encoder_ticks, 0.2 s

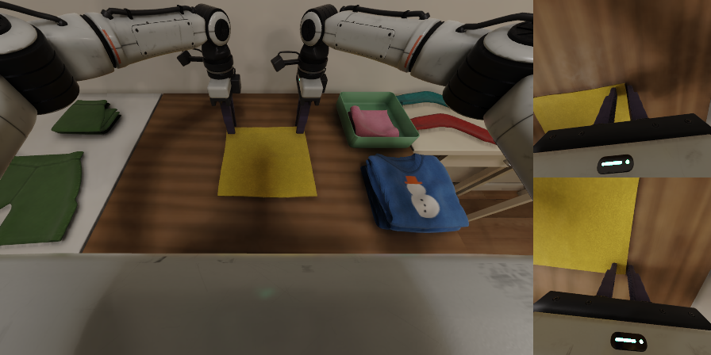R joints 93 12 -101 53 100 -85 -50, 588 -108 15, -4 0 -100, 100 0 -4, 25. L joints 95 13 -105 55 103 -83 -50, 584 115 17, -4 0 -100, 100 -1 -4, 25. Torso joints 268. Base. Head 0 58. Camera 138 0 422, 53 0 -85, 0 -100 0
3108,2182,894,2649,3189,1081,1481,25,3130,2199,856,2679,3222,1099,1478,25,268,0,0,2048,2049,2712

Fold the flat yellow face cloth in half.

3103,2181,894,2646,3187,1085,1479,25,3127,2198,856,2677,3220,1101,1477,25,268,0,0,2048,2049,2711
